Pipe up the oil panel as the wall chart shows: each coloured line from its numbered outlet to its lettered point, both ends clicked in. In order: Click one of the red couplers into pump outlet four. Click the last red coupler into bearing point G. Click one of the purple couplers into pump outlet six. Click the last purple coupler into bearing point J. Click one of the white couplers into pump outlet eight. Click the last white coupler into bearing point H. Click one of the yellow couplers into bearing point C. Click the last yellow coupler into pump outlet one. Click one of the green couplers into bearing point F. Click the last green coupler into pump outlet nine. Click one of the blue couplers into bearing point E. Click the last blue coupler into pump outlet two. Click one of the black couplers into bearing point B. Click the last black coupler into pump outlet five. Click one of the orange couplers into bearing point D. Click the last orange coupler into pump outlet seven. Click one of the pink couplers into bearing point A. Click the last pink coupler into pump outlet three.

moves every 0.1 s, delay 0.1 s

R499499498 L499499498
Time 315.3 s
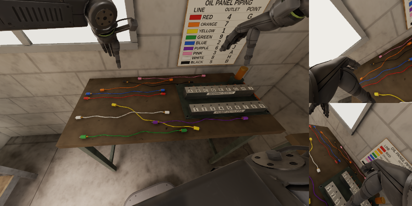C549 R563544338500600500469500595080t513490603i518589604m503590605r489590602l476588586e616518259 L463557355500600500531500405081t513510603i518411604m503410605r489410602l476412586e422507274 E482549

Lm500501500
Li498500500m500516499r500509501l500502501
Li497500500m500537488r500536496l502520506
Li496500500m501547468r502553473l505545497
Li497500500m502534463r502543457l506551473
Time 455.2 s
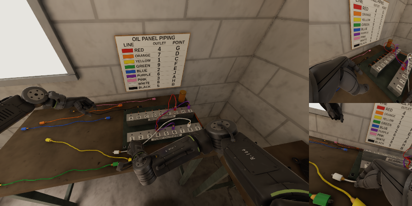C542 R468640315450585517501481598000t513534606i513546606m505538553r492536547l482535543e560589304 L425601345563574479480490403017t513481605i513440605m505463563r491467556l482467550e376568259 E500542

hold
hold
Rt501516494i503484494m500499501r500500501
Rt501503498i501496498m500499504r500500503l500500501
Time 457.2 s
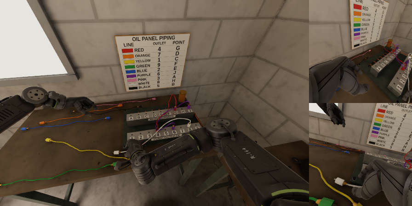C542 R465634314447584516498481598017t513518604i513560605m505536562r492534556l482532550e559587305 L425601345563574479480490403017t513481605i513440605m505463563r491467556l482467550e376568259 E500542

R489492494501493504500
R494495496
hold
hold
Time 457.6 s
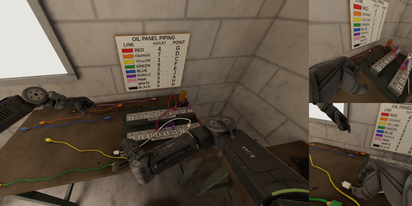C542 R461632313444582513493480598017t513518604i513560605m505536562r492534556l482532550e559586305 L425600345563574479480490403017t513481605i513440605m505463563r491467556l482467550e376568259 E500542

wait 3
R493507503497503501500t500502501i500497500
R485515506494505501500t500504501i500496500
R481522507494505501500t500501500i500499500
R483523505t500506499i500494499m500500499r500500499e481513494
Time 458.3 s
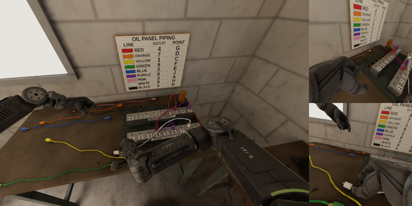C542 R459634314443582512495482598014t513520605i513558605m505536562r492534556l482532550e556587305 L425600345563574479480490403017t513481605i513440605m505463563r491467556l482467550e375568259 E500542

R489520502t500501500i500499500m500500501r500501500e486510495
R494516500t500504499i500496499m500501500e491507496
R498510500t500499500i500501500m500500501
Rt499499500
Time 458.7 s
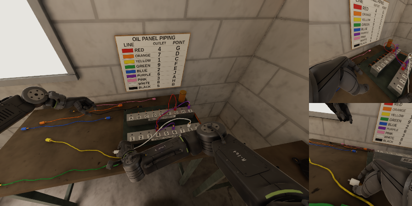C542 R454642315443582511498485599008t515525604i513554605m505537562r492534555l482532550e551592303 L425601345563574479480490403017t513481605i513440605m505463563r491467556l482467550e376568259 E500542

Rt497497501r500499500
Rt496496501
Rt495495501
Rt494494502
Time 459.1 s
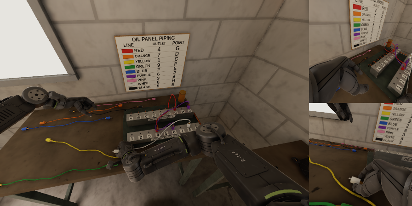C542 R454642315443582511498486599007t516526603i513556605m505536563r492534555l482532550e551592303 L424601345563574479480490403017t513481605i513440605m505463563r491467556l482467550e375569259 E500542

Rt494496501
Rt496500501i500497500
R500504499t496501501
Rt496501501i500497501
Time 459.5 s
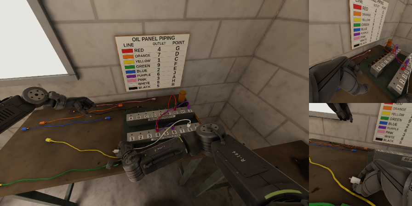C542 R454642315443582511498486599006t516527604i513554605m505536563r492533555l482532550e551592303 L424601345563574479480490403017t513481605i513440605m505463563r491467556l482467550e375569259 E500542

Rt496502500i499500500
Rt496500500i500496499m500500499
Rt496504498i501491497m500500498r500501498l500501499
Rt497508497i502488496m500500497r500500497l501500498
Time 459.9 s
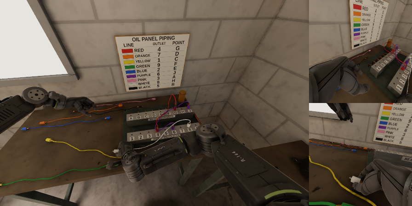C542 R454642315443582511498486599004t517529604i513554605m505536562r492533555l482532550e551592303 L424601346563574479480490403017t513481605i513440605m505463563r491467556l482467550e375569259 E500542

Rm500500497l501500498
R501503500500501500500t497509498m500500497r500500498l501500498 L501500499
Rm500500497r500500498l500500498
Rr500500498l500500498
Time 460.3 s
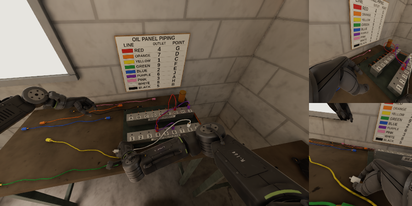C542 R454642315443581511498486599003t517529603i513552605m505537558r492534552l483533547e551592303 L424601345563574479480490403017t513481605i513440605m505463563r491467556l482467550e375569259 E500542

Rm500500497r500500498l500500498
hold
Rm500500498r500500498l500501498
R500495501500498498500t496507498m500500498
R499479502500495495500i502491497r500501498
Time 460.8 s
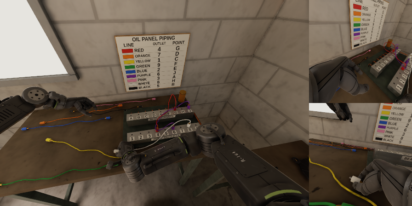C542 R454642315443581511498486599002t517529604i513552605m506537555r492533549l482533544e551592303 L424601345563574479480490403017t513481605i513440605m505463563r491467556l482467550e375569259 E500542

R500460505499491492500t496507498m500501498l500501499e501464516
R503442507498487489500t499504499i501495499e506445521
R508436512497483488500t500504499i500497499m500501501r499501500l500501500e513433521
R513436518496480487500t501505498i500496499m500500502l500500501
